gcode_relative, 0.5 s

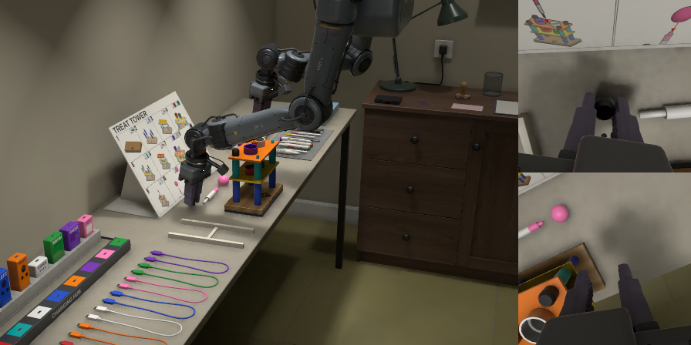R 358 -91 219, 16 -4 -99, -25 -97 0, 30. L 481 178 34, 17 -4 -98, -25 -97 0, 21. Base. Camera -352 2002 926, 30 -88 -37, -95 -32 0

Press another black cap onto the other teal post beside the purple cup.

T2 G91 G1 X-28.6 Y-5.9 Z99.8 A0.1 B0.2 C-4.8 S0.0
